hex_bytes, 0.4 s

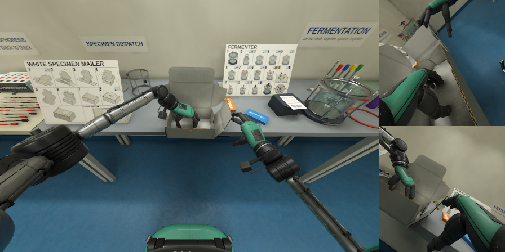R 184 404 354, -27 69 67, -11 -71 69, 96, tips 15 -13 123, 20 105 125, 5 107 125, -12 107 122, -28 104 102. L -13 461 433, 1 100 7, -100 1 -7, 58, tips 15 -11 124, 21 -84 125, 4 -84 126, -12 -85 122, -27 -84 111. Base. Head 0 40. Camera 1298, 0 73 68, 100 0 0

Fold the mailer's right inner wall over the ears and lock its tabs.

9FE89B82880272AA18000800800800800800800800800800800800800800800800800800800800800800642800800800800800800800800800800800800800800800800800800800800
